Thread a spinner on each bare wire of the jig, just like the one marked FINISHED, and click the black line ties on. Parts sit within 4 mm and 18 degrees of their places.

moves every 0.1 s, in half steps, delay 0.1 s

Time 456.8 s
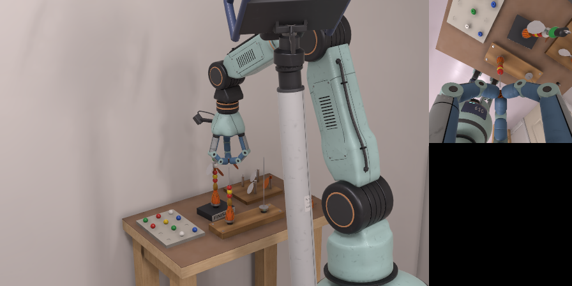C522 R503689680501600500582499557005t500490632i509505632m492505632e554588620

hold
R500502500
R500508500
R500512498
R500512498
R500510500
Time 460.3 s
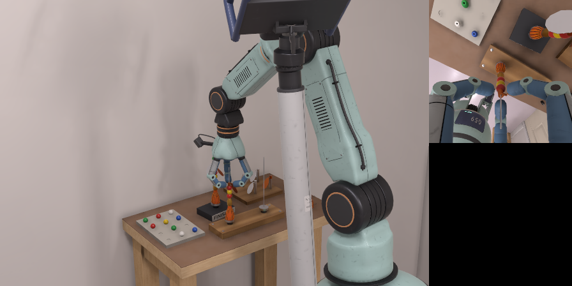C522 R503705680501600499582499558022t500481632i517509633m483510632e549591625

R498436500
R491428496
R462462487
R431510477
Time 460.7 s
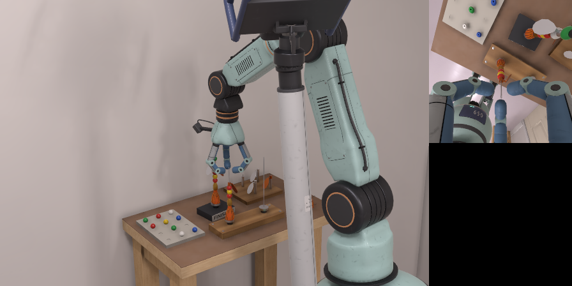C522 R501692679501600500582499558022t500481632i517509633m483510632e552589621

R418548473
R421566474
R429574475
R435580478
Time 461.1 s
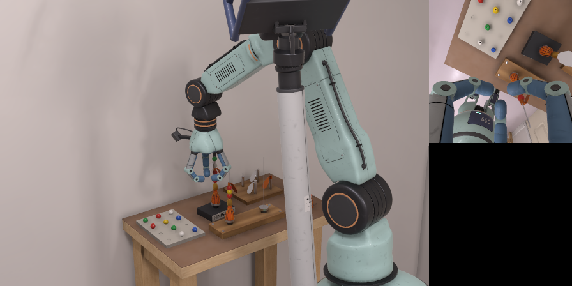C522 R485702674502600500582499558022t500481632i517509633m483510632e540595627

R441586479
R448588483
R460584487
R473572491
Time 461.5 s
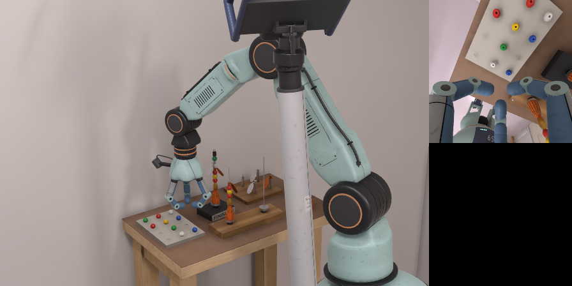C522 R473721669502600500582499558022t500481632i517509633m483510632e527604632

R487554494
R494536497
R498516500
R500504500
